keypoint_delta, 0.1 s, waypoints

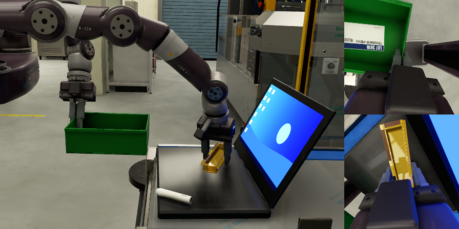R 136 390 926, 11 96 26, 93 0 -37, 51. L -268 312 954, 1 88 -47, -100 0 -2, 8. Camera 1206, 1 28 96, 100 -2 0

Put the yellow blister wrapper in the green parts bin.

R501500501502500496494500500 L499499501507501499498500499
